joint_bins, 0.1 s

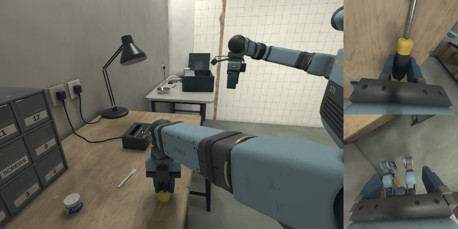R joints 99 33 -84 112 -79 97 -100, 499 -114 230, 0 0 -100, 0 -100 0, 94. L joints 98 57 -113 95 93 -74 -32, 610 410 32, -1 0 -100, -94 -35 1, 33. Torso joints 256. Camera 420 777 433, 38 -84 -39, -92 -40 -2

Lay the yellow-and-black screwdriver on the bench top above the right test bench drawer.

128 128 128 128 128 128 128 255 130 126 130 128 130 125 130 0 128
